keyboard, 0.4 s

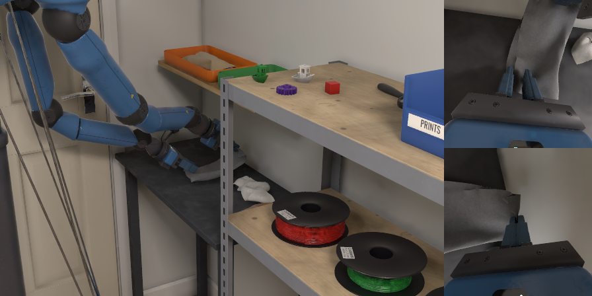R 41 797 2069, 67 62 40, 53 -78 31, 4. L -109 877 2073, 75 59 30, 37 0 -93, 23. Base. Camera 899, 0 36 93, 100 0 0

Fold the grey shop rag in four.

R> x2 L> a3 r9 w1 q6
